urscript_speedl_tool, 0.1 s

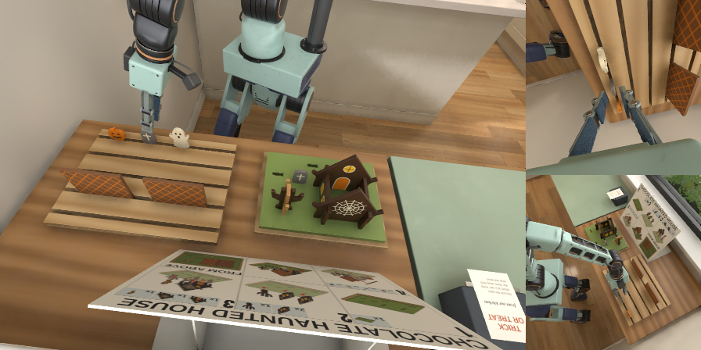R -237 454 476, -30 95 3, -10 0 -100, 30. Camera 545, 5 81 58, 100 -7 0

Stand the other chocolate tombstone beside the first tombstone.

speedl(in_tool([-0.004, -0.001, 0.009, 0.00, 0.00, 0.00]), a=5)
rq_move(199)
